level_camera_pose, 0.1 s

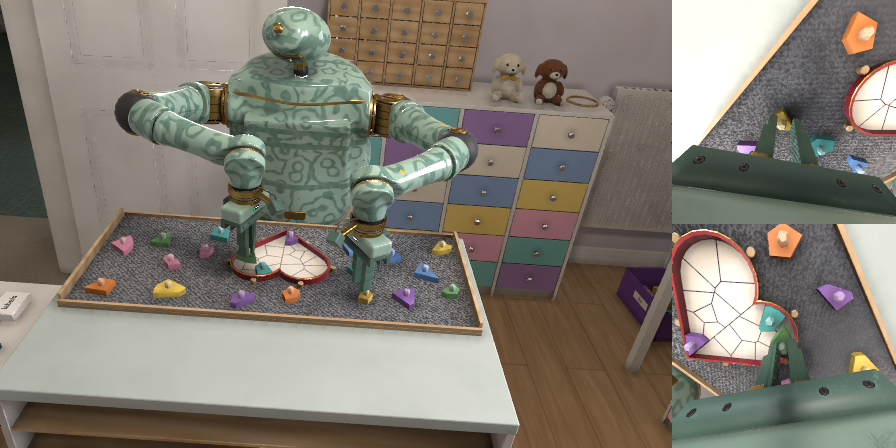R -146 661 1003, 0 100 1, -42 1 -91, 13. L 94 675 928, 0 100 1, -49 -1 87, 20. Base. Camera 734, 3 51 86, 100 -6 0
R463665501500600501458501409013 L524669482500600501451499587020 B500500500

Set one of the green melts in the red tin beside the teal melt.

R463668501500600500458500409009 L525671483500600500451500587020
